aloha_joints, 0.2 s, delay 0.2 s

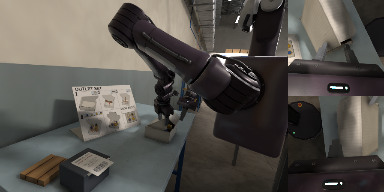R joints 122 64 -123 129 -55 17 -134, 389 -145 118, 4 42 -91, 93 33 19, 0. L joints 124 29 -122 123 -39 4 -101, 421 -7 123, 19 -39 -90, -94 20 -28, 47. Torso joints 739. Base. Camera -32 621 391, 69 -70 -18, -70 -71 8
[2.160, 0.509, -2.137, 2.154, -0.681, 0.072, -1.756, 0.42, 2.132, 1.115, -2.141, 2.258, -0.962, 0.293, -2.339, 0.00, 0.739, 0.000, 0.000, 0.000]

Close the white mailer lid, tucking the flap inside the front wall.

[2.153, 0.511, -2.141, 2.149, -0.674, 0.078, -1.768, 0.42, 2.074, 1.021, -2.161, 2.152, -0.891, 0.280, -2.360, 0.00, 0.739, 0.000, 0.000, 0.000]
